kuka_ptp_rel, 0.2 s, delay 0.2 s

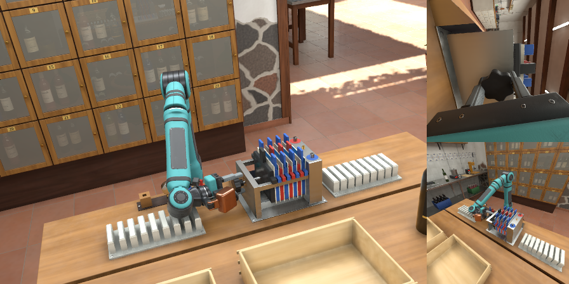R joints 2 -2 121 78 108 -41, 514 190 998, -33 94 -2, -16 -4 99, 50. Base. Camera 1771 101 1829, -89 1 -46, 7 99 -12

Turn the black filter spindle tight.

PTP_REL {A1 0.08, A2 -0.18, A3 -0.16, A4 -0.61, A5 -0.60, A6 -7.77}
GRIP(61.4)
